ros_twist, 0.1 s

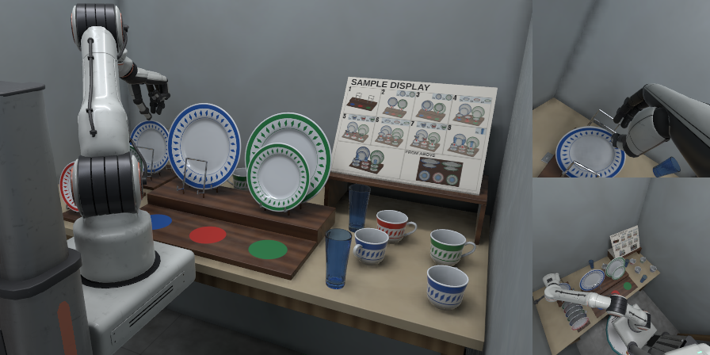R 737 433 1003, 27 0 -96, 96 0 27, 22, tips 21 45 176, 34 88 178, 9 88 178, -14 58 93, -30 55 84. Base. Camera -561 -622 1367, 85 40 -35, 43 -90 1

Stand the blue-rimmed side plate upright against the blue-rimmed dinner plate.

twist: {linear: {x: 0.003, y: 0.005, z: -0.006}, angular: {x: 0.00, y: 0.00, z: 0.00}}
gripper: {position: 0.022}
thumb: {thumb_x: 0.000, thumb_y: 0.000, thumb_z: 0.000}
index: {index_x: 0.000, index_y: 0.000, index_z: 0.000}
middle: {middle_x: 0.000, middle_y: 0.000, middle_z: 0.000}
ring: {ring_x: 0.000, ring_y: 0.000, ring_z: 0.000}
little: {little_x: 0.000, little_y: 0.000, little_z: 0.000}
cmd_vel: {linear: {x: 0.000, y: 0.000}, angular: {z: 0.00}}
